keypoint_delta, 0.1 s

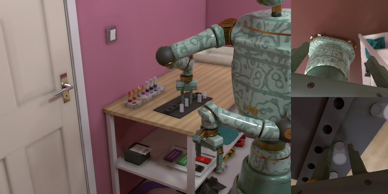R 195 764 1783, 1 100 -1, 100 -1 -2, 31. L 222 784 1222, 0 100 0, -55 0 84, 110. Base. Camera 801, -2 38 93, 100 4 0

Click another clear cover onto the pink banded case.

R500500499531500501469500502 L500500500 B500500500
